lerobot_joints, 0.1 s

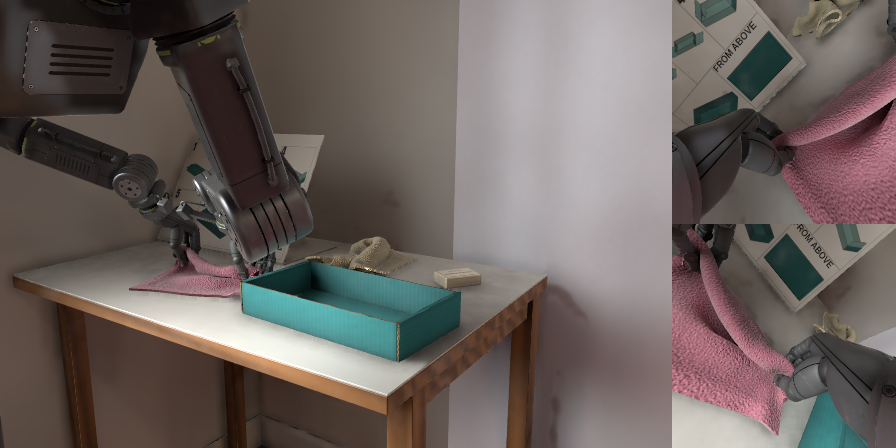R joints 24 4 -57 84 -4 -72 51, 468 54 765, -5 -1 -100, 99 14 -5, 2, tips 15 38 101, 18 53 106, 4 52 106, -11 46 103, -23 46 92. L joints 42 53 -80 97 24 -45 62, 493 243 764, -5 1 -100, -99 9 5, 2, tips 16 -38 102, 17 -53 106, 5 -51 105, -11 -44 102, -23 -46 92. Torso joints 769. Base. Camera -332 -656 1082, 82 53 -20, 54 -84 -1
{"right_j1.pos": 23.6, "right_j2.pos": 3.9, "right_j3.pos": -56.9, "right_j4.pos": 84.1, "right_j5.pos": -4.2, "right_j6.pos": -71.8, "right_j7.pos": 51.0, "right_grip.pos": 3, "right_thumb_x.pos": 14.6, "right_thumb_y.pos": 37.7, "right_thumb_z.pos": 101.3, "right_index_x.pos": 17.6, "right_index_y.pos": 53.4, "right_index_z.pos": 105.9, "right_middle_x.pos": 3.7, "right_middle_y.pos": 51.8, "right_middle_z.pos": 105.9, "right_ring_x.pos": -10.6, "right_ring_y.pos": 46.4, "right_ring_z.pos": 102.8, "right_little_x.pos": -22.9, "right_little_y.pos": 45.6, "right_little_z.pos": 91.8, "left_j1.pos": 42.4, "left_j2.pos": 53.2, "left_j3.pos": -79.7, "left_j4.pos": 96.7, "left_j5.pos": 24.3, "left_j6.pos": -44.8, "left_j7.pos": 62.4, "left_grip.pos": 2, "left_thumb_x.pos": 16.1, "left_thumb_y.pos": -38.0, "left_thumb_z.pos": 101.9, "left_index_x.pos": 17.4, "left_index_y.pos": -53.3, "left_index_z.pos": 106.0, "left_middle_x.pos": 5.2, "left_middle_y.pos": -51.0, "left_middle_z.pos": 105.4, "left_ring_x.pos": -10.9, "left_ring_y.pos": -44.1, "left_ring_z.pos": 102.5, "left_little_x.pos": -23.2, "left_little_y.pos": -45.7, "left_little_z.pos": 91.8, "t1.pos": 769.0, "forward.pos": 0.0, "left.pos": 0.0, "turn_left.pos": 0.0}

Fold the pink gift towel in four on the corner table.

{"right_j1.pos": 23.1, "right_j2.pos": 4.2, "right_j3.pos": -57.0, "right_j4.pos": 84.3, "right_j5.pos": -5.0, "right_j6.pos": -70.6, "right_j7.pos": 51.6, "right_grip.pos": 0, "right_thumb_x.pos": 19.1, "right_thumb_y.pos": 70.9, "right_thumb_z.pos": 76.8, "right_index_x.pos": 16.4, "right_index_y.pos": 24.5, "right_index_z.pos": 91.7, "right_middle_x.pos": 4.2, "right_middle_y.pos": 36.3, "right_middle_z.pos": 98.6, "right_ring_x.pos": -11.0, "right_ring_y.pos": 44.0, "right_ring_z.pos": 102.2, "right_little_x.pos": -23.0, "right_little_y.pos": 45.6, "right_little_z.pos": 91.8, "left_j1.pos": 42.3, "left_j2.pos": 53.1, "left_j3.pos": -79.7, "left_j4.pos": 96.6, "left_j5.pos": 24.2, "left_j6.pos": -44.8, "left_j7.pos": 62.5, "left_grip.pos": 0, "left_thumb_x.pos": 20.1, "left_thumb_y.pos": -72.9, "left_thumb_z.pos": 75.5, "left_index_x.pos": 16.4, "left_index_y.pos": -24.2, "left_index_z.pos": 91.7, "left_middle_x.pos": 3.6, "left_middle_y.pos": -36.6, "left_middle_z.pos": 98.2, "left_ring_x.pos": -10.9, "left_ring_y.pos": -44.0, "left_ring_z.pos": 102.5, "left_little_x.pos": -23.2, "left_little_y.pos": -45.7, "left_little_z.pos": 91.8, "t1.pos": 768.9, "forward.pos": 0.0, "left.pos": 0.1, "turn_left.pos": 0.0}
